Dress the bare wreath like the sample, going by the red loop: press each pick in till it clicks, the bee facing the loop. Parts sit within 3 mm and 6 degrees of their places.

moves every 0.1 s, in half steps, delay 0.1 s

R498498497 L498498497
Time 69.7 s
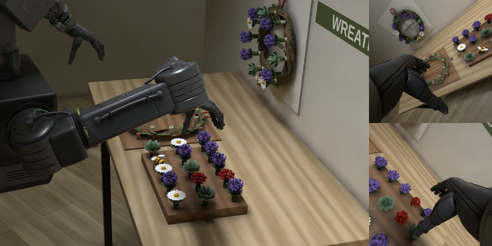C526 R520688629500600500590500544081t513490603i518589604m503590605r489590602l476588586e505624545 L432665694500600500410500456081t513510603i518411604m503411605r489410602l476412586e339622664

B499502497
B496506490
R499498498 B493512479
B490519468
B486525459
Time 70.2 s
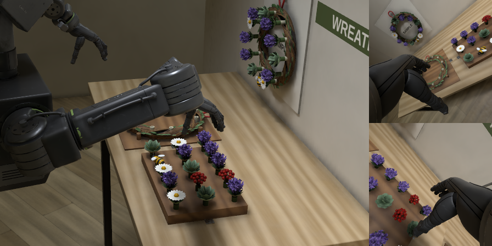C526 R520688626500600500592500540081t513490603i518589604m503590605r489590602l476588586e502624543 L435665695500600500408500460081t513510603i518411604m503411605r489410602l476412586e340622667

B483530451
B481535443
B480540436
R499500498 B478543430
L500500500 B477545425
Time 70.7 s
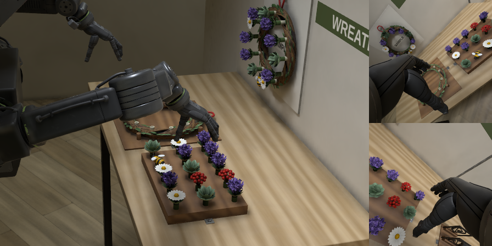C526 R515688612500600500598500519081t513490603i518589604m503590605r489590602l476588586e482624535 L447665697500600500402500481081t513510603i518411604m503411605r489410602l476412586e348622689

B476547423
B476548422
B476548421
B476547422
B477546426
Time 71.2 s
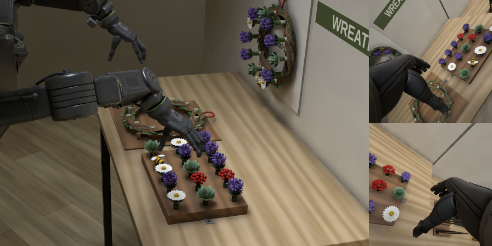C526 R505688596500600500600500492081t513490603i518589604m503590605r489590602l476588586e450624531 L463665697500600500400500508081t513510603i518411604m503411605r489410602l476412586e367622717

B478543430
B480539435
B481535442
B484531450
B486525459
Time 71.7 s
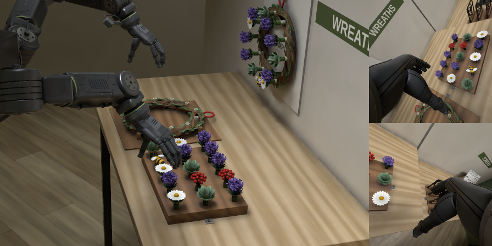C526 R492688583500600500594500465081t513490603i518589604m503590605r489590602l476588586e422624535 L478665691500600500406500535081t513510603i518411604m503411605r489410602l476412586e390622736

B489519468
B493513478
B497507488
hold
hold
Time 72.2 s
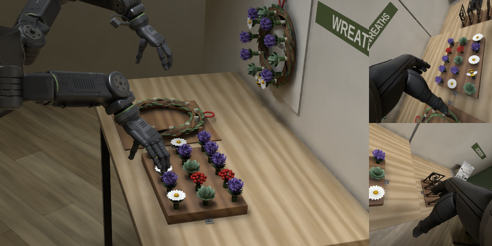C526 R487688580500600500590500457081t513490603i518589604m503590605r489590602l476588586e411624538 L483665689500600500410500543081t513510603i518411604m503411605r489410602l476412586e402622742

hold
hold
hold
hold
hold
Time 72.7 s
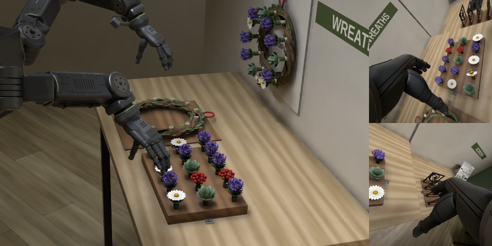C526 R487688580500600500590500457081t513490603i518589604m503590605r489590602l476588586e411624539 L483665689500600500410500543081t513510603i518411604m503411605r489410602l476412586e401622742

hold
hold
Li499500500m500506500r500501500
Li498500500m500528495r500517501l501507503
Li496500500m501547477r501544490l503531505
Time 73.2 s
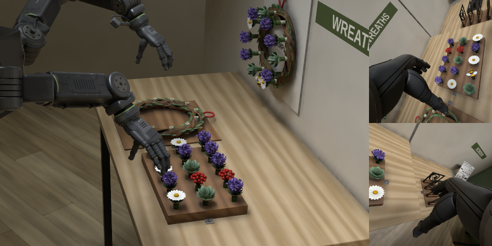C526 R487688579500600500590500457081t513490603i518589604m503590605r489590602l476588586e411624539 L483665689500600500410500543081t513510603i517411604m503415605r489411602l476412586e401622742

Li496500500m502543464r502553464l506551488
Lm502523467r502536457l505545464
Lm501507482r501513468l505522461
Lm500502493
Lm500501495r500500497
